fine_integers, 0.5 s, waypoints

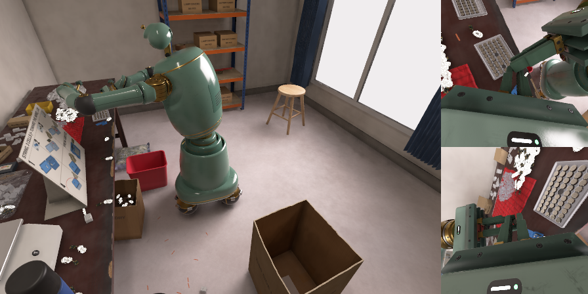R 601 162 835, 71 51 -49, 1 -70 -71, 11. L 602 184 828, -1 -69 -72, -100 0 1, 11. Base. Camera -431 1236 1450, 20 -78 -59, -97 -24 0
60069,16233,83515,-21987,3740,-9146,1088,60228,18438,82826,17806,-17648,6982,1071,0,0,0

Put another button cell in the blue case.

60148,16203,83551,-21994,3716,-9147,1455,60206,18418,82848,17772,-17637,7050,880,-5,-27,-5
